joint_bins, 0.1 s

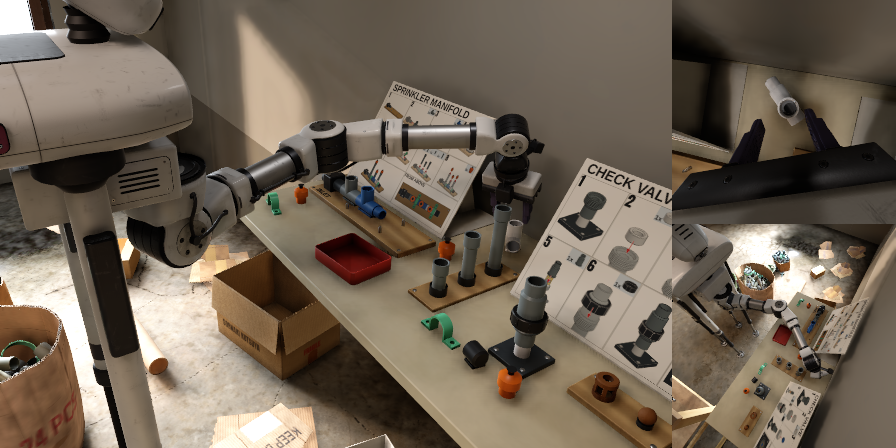R joints -21 97 88 61 106 84 -63, 964 -72 95, 37 16 -92, 38 -92 -1, 57. Torso joints 519. Base. Camera 38 -832 664, 47 75 -47, 85 -52 1

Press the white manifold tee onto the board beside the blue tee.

130 127 129 124 129 127 128 131 128 128 128 128
